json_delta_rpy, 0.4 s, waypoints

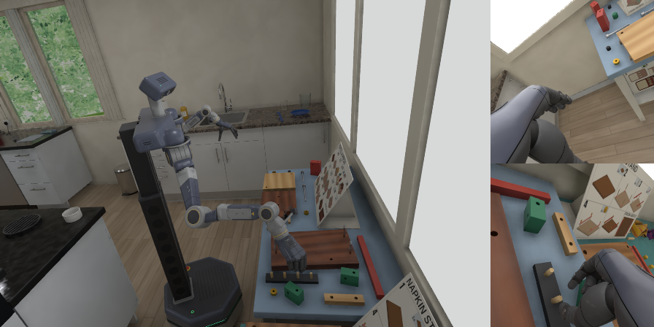R 409 -689 68, 1 0 -100, 35 -94 0, 12, tips 15 28 124, 15 65 125, 6 44 74, -10 40 66, -21 39 60. L 413 360 245, 0 0 -100, -98 17 0, 96, tips 15 12 123, 21 -106 124, 4 -106 125, -13 -107 122, -28 -104 102. Base. Camera 110 -1388 887, 20 88 -43, 95 -28 -13

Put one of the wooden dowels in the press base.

{"right": {"position": {"x": -0.2, "y": 0.2, "z": -29.9}, "rotation": {"roll": 0.3, "pitch": 0.8, "yaw": 0.0}, "grip": 0.04, "thumb": {"thumb_x": 0.1, "thumb_y": 5.6, "thumb_z": 0.0}, "index": {"index_x": 0.6, "index_y": -6.5, "index_z": 0.1}, "middle": {"middle_x": -0.6, "middle_y": -0.1, "middle_z": 0.2}, "ring": {"ring_x": -0.1, "ring_y": -0.7, "ring_z": -0.2}, "little": {"little_x": 0.6, "little_y": -0.5, "little_z": 0.1}}, "left": {"position": {"x": 0.2, "y": -0.3, "z": 0.0}}}
